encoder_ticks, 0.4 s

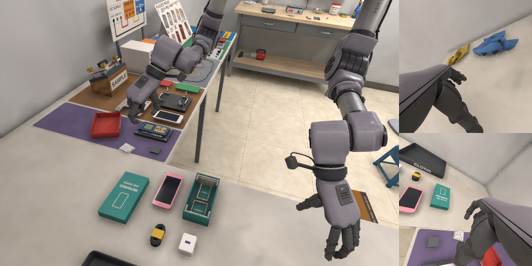R joints -8 12 107 -9 -67 33, 435 -382 140, 1 -3 -100, 89 -45 2, 34, tips 15 13 113, 24 79 113, 5 44 75, -11 40 66, -27 38 59. L joints 25 -7 67 151 62 -138, 619 152 97, 1 0 -100, -83 -55 -1, 96, tips 15 12 123, 26 -105 124, 5 -106 125, -16 -106 122, -40 -102 103. Torso joints 657. Base. Camera 942 -80 585, -74 -17 -65, -29 96 8
1958,2189,3268,1949,1288,2425,34,15,13,113,24,79,113,5,44,75,-11,40,66,-27,38,59,2337,1971,2807,3760,2758,473,96,15,12,123,26,-105,124,5,-106,125,-16,-106,122,-40,-102,103,657,0,0,2048

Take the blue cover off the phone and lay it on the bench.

1802,2299,3322,2081,1431,2342,28,15,15,108,24,78,110,5,43,75,-11,41,66,-27,38,60,2337,1971,2807,3760,2758,474,96,15,12,123,26,-105,124,5,-106,125,-16,-106,122,-40,-102,103,657,0,0,2048
